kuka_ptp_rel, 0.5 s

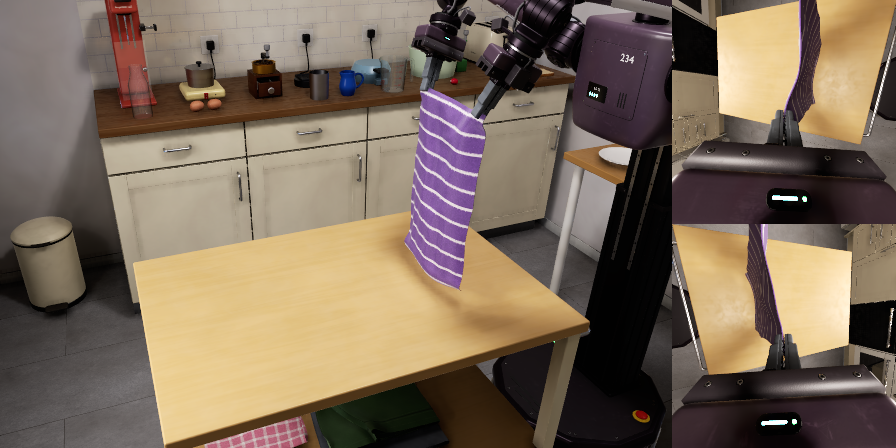R joints 129 32 -104 90 -72 21 61, 583 -90 1259, 38 24 -89, 92 0 39, 2. L joints 130 35 -106 91 -72 21 58, 584 113 1258, 38 -25 -89, -92 0 -40, 2. Torso joints 789. Base. Camera 1259 1029 1597, -33 -82 -47, -93 38 0

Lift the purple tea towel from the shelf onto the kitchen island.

R: PTP_REL {A1 7.19, A2 4.36, A3 -2.74, A4 12.62, A5 0.99, A6 5.89, A7 8.64}
R: GRIP(5.0)
L: PTP_REL {A1 7.95, A2 4.28, A3 -3.47, A4 12.49, A5 0.64, A6 5.79, A7 8.62}
L: GRIP(0.0)
